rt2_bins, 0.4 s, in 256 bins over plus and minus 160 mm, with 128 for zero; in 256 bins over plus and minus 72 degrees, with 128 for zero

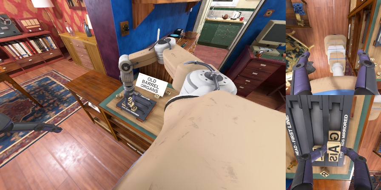R 371 -405 77, 0 0 -100, 1 100 0, 31, tips 0 -23 146, 0 24 146. L 345 30 339, 0 0 -100, 0 -100 0, 126, tips 0 75 146, 0 -74 147. Base. Head -58 45. Camera 62 -71 612, 37 -60 -71, -85 -53 0

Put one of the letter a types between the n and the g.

0 130 130 123 128 128 129 223 128 128 128 128 128 128 128 128 128 128 128 128 0 128 128 128 128 128 128 128 128 128 128 128
